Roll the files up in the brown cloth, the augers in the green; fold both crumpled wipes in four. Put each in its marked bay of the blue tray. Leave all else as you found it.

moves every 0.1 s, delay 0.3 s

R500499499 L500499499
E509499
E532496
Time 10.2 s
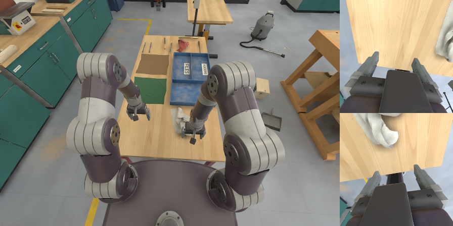C556 R532682328500600499600500493094e536558311 L454676357500600500600500493094e455559321 E503556

E565493
E598489
E624486
E636484
E635484
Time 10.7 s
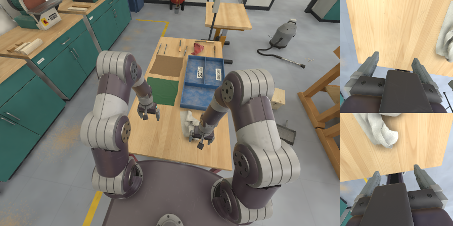C555 R547683321500600499597500477094e548558303 L475676362500600500597500477094e470559327 E513555

E620486
E592490
E556494
hold
hold
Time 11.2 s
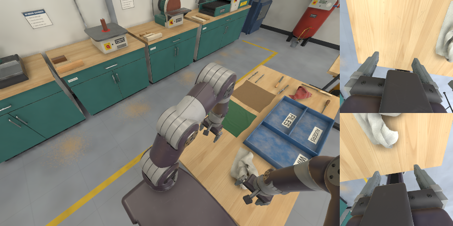C551 R592684270499600499560500420094e581560255 L563678347500600500561500421094e536560323 E552551

hold
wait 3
E498500
E483501
E456501
E422502
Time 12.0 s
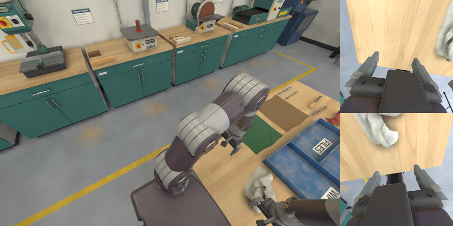C550 R596684256499600499549500413094e584560243 L578678337500600500549500413094e548561317 E560550

E391503
E370505
E360505
E364505
E381504
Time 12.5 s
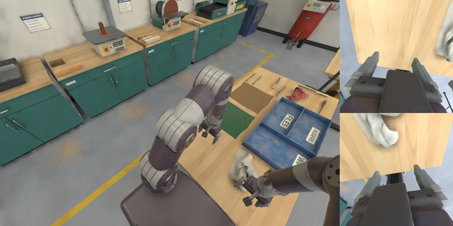C550 R586684282500600499571500429094e578560266 L547678355500600500571500429094e523560327 E544550

E409503
E445502
hold
hold
hold
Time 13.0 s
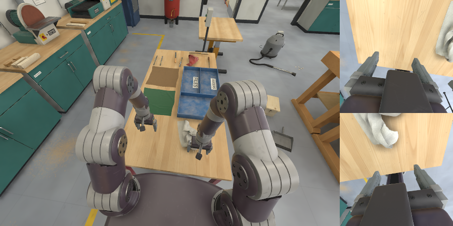C552 R535684326500600499599500489094e538559308 L459677357500600500599500490094e458560322 E505552

hold
hold
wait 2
B500503500
B500508500
B499515500
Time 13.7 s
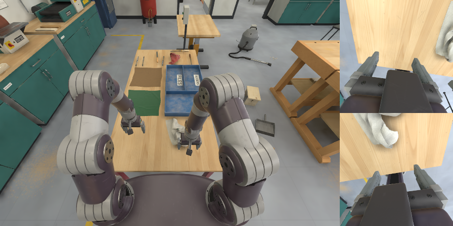C552 R526684329500600499600500499094e531559312 L447677353500600500600500499094e450560318 E500552

B499521500
B498527500
B498532499
B498538499
B498543500
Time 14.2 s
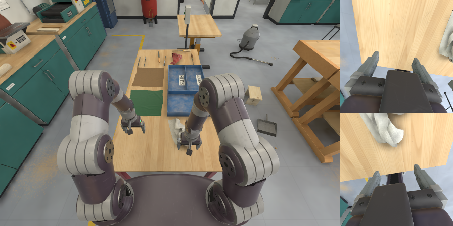C552 R526684329500600499600500499094e532559312 L447677353499600500600501499094e450560318 E500552

B497548500
B497552499
B497556499
B497560499
B497563500
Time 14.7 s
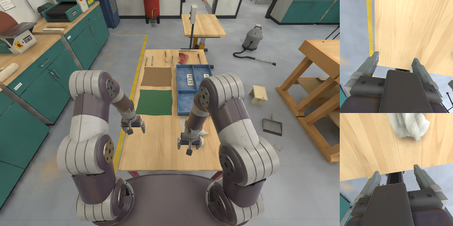C552 R526684329500600499600500499094e530559312 L447677353499600500600501499094e449560317 E500552

B497566500
B496568499
B496571499
B496572499
B496573499
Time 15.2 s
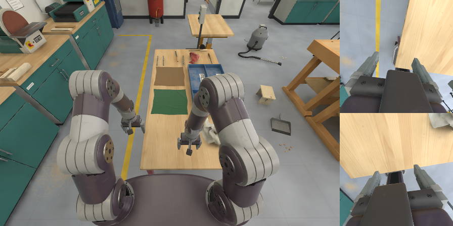C552 R526684329500600499600500499094e535559312 L447677353500600500600500499094e453560318 E500552

B496573499
B496574499
B496573500
B496572500
B497570499
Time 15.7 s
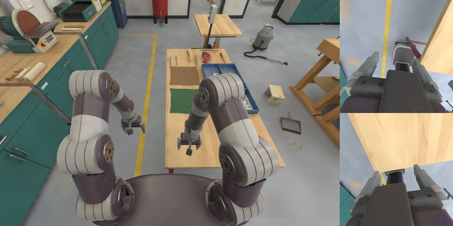C552 R526684329500600499600500499094e535559312 L447677353500600500600500499094e454560318 E500552

B497568499
B497565499
B496562499
B497559499
B497555500
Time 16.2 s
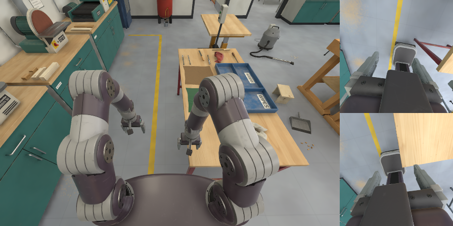C552 R526684329500600499600500499094e535559312 L447677353500600500600500499094e454560318 E500552

B497551500
B497546500
B498541499
B498536499
B499531500
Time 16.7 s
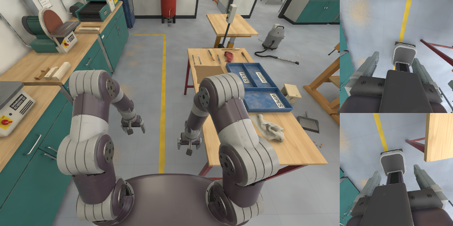C552 R526684329500600499600500499094e532559312 L447677353500600500600500499094e450560318 E500552

B499525500
B499519500
B499512500
B499506500
hold
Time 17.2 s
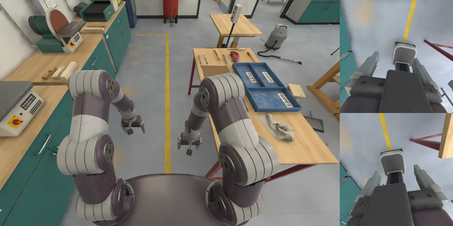C552 R527684329500600499600500499094e533559312 L448677353500600500600500499094e452560318 E500552

hold
hold
hold
hold
hold
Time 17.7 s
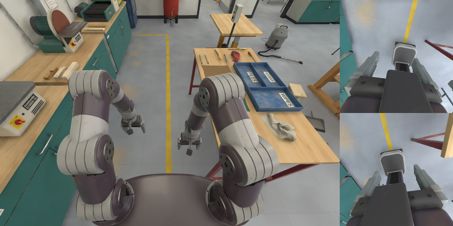C552 R526684329500600499600500499094e531559312 L447677353500600500600500499094e449560318 E500552

hold
L501499499
hold
hold
hold
B503500500
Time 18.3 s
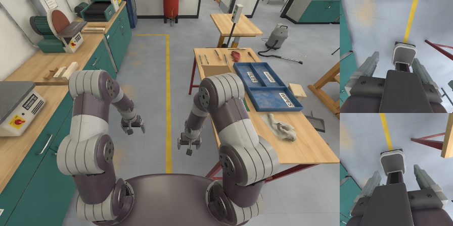C552 R526684329500600499600500499094e531559312 L447677353500600500600500499094e450560318 E500552

B507500500
B510500500
B513500500
B517501500
B521501500
B524501500
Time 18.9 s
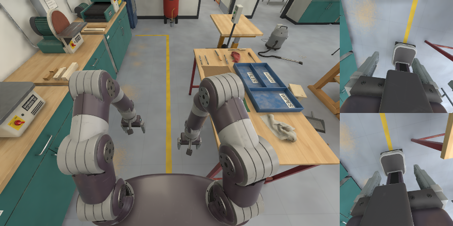C552 R526684329500600499600500499094e531560313 L447677354500600500600500499094e450560319 E500552

B527500499
B530500499
B533501500
B536501500
B539501500
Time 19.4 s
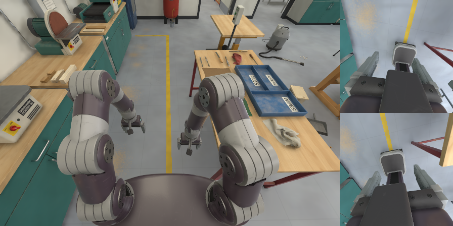C552 R526684329500600499600500499094e531560312 L447677354500600500600500499094e450560318 E500552

B541501500
B544501499
B547501499
B550501500
B553501500
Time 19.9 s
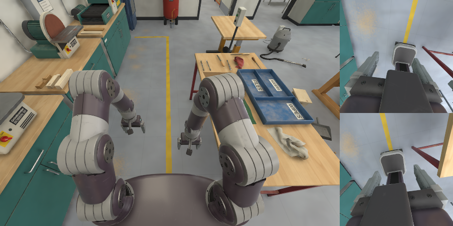C552 R526684329500600499600500499094e531559312 L447677354500600500600500499094e450560318 E500552

B555501499
B557501499
B559501499
B560502500
B562502500
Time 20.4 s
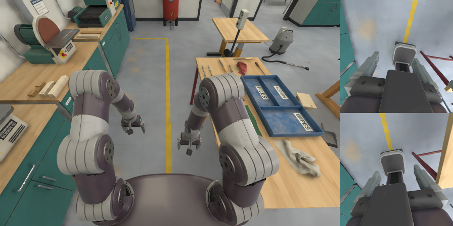C552 R526684329500600499600500499094e531559312 L447677354500600500600500499094e450560318 E500552

B564501499
B566501499
B566502499
B568502500
B569502500
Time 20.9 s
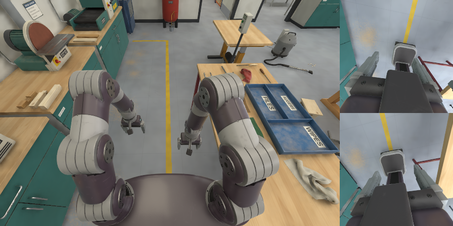C552 R526684329500600499600500499094e531559312 L447677354500600500600500499094e450560318 E500552

B569502499
B570501499
B571501499
B571502499
B571502499
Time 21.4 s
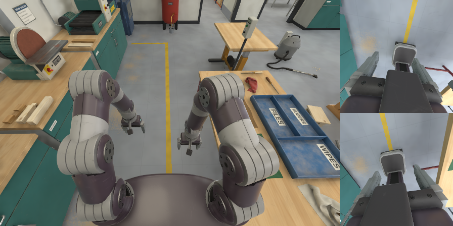C552 R526684329500600499600500499094e531559315 L447677353500600500600500499094e450560321 E500552

B571501500
B571501500
B571502499
B570502499
B569502499
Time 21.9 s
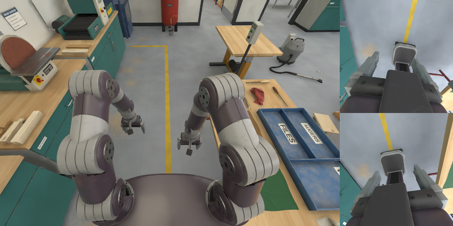C552 R526684329500600499600500499094e531559316 L447677353500600500600500499094e450560321 E500552

B569501500
B568501500
B566502499
B565502499
B564501499
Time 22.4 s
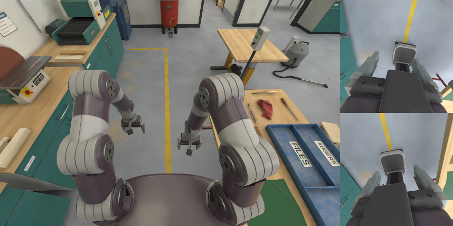C552 R526684329500600499600500499094e531559312 L447677353500600500600500499094e450560318 E500552

B562501500
B560502500
B558502499
B556501499
B554501500
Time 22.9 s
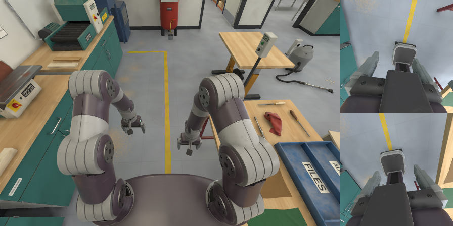C552 R526684329500600499600500499094e531559311 L447677353500600500600500499094e450560317 E500552

B552501500
B549501499
B547501499
B544501500
B542501500
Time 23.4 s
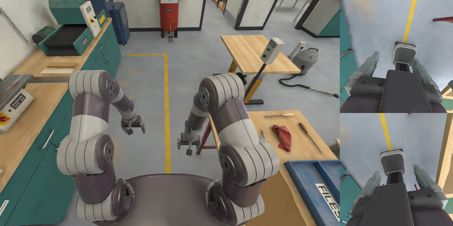C552 R526684329500600499600500499094e531559311 L447677353500600500600500499094e450560317 E500552

B539501500
B535501499
B532501499
B529501500
B526500500
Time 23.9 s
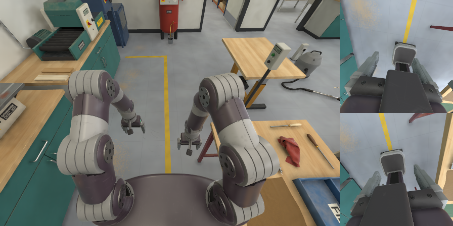C552 R526684329500600499600500499094e531559311 L447677353500600500600500499094e450560317 E500552

B523500500
B520501500
B516501500
B513500500
B509500500
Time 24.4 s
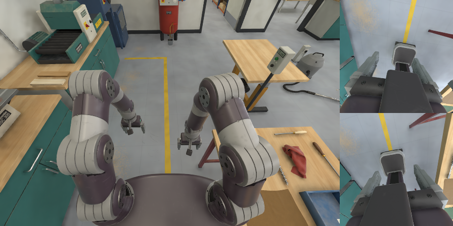C552 R526684329500600499600500499094e531559311 L447677353500600500600500499094e450560317 E500552

B506500500
hold
B502501497
B503504493
B506507488
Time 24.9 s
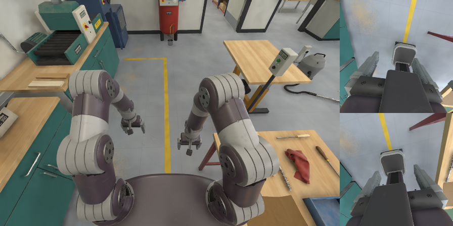C552 R526684329500600499600500499094e531559311 L447677353500600500600500499094e450560317 E500552

B509509483
B512512477
B515515472
B517517467
B520520462
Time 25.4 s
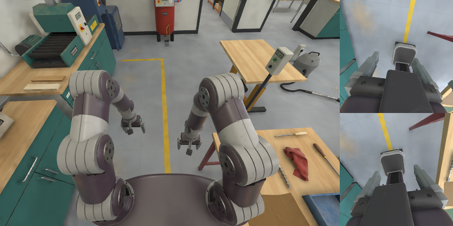C552 R526684329500600499600500499094e531560313 L447677354500600500600500499094e449560319 E500552

B522522457
B525524453
B527526449
B530529445
B532531441
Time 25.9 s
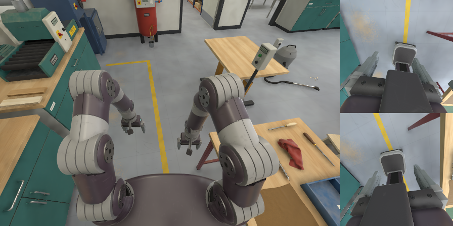C552 R526684329500600499600500499094e531559312 L447677354500600500600500499094e450560318 E500552

B534533436
B536534433
B538535430
B540537427
B541538424
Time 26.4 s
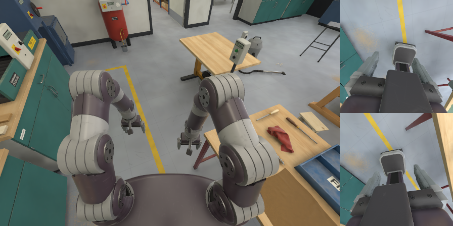C552 R526684329500600499600500499094e531559312 L447677354500600500600500499094e450560318 E500552

B543539422
B544540420
B545542418
B546542416
B546542415
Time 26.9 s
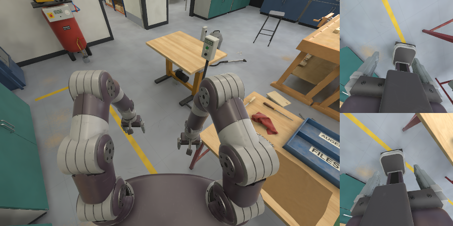C552 R526684329500600499600500499094e532559312 L447677354500600500600500499094e450560318 E500552

B547542415
B547543414
B547543414
B547543414
B547543414
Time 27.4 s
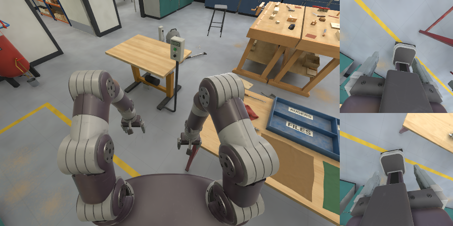C552 R526684329500600499600500499094e532559312 L447677354500600500600500499094e450560318 E500552

B547543415
B546542416
B545541417
B544540420
B543540422
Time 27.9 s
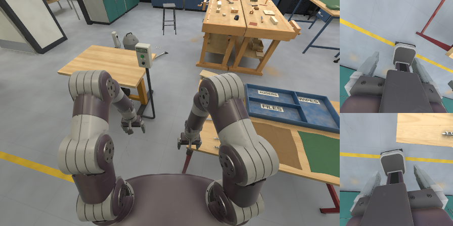C552 R526684329500600499600500499094e532559312 L447677354500600500600500499094e450560318 E500552

B541538424
B540537426
B538536430
B536534433
B535532436
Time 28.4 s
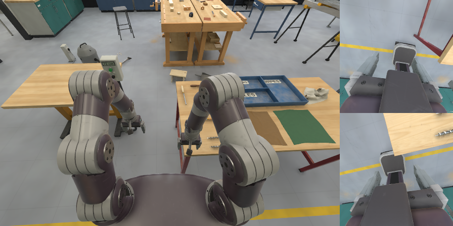C552 R526684329500600499600500499094e532559312 L447677353500600500600500499094e450560318 E500552

B532531440
B530529444
B528526448
B525524452
B522523457
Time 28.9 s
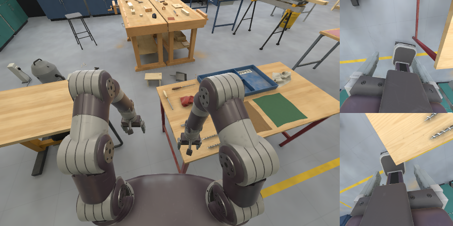C552 R526684329500600499600500499094e532559311 L447677353500600500600500499094e450560317 E500552

B520520462
B518518467
B515515472
B512512477
B509509482
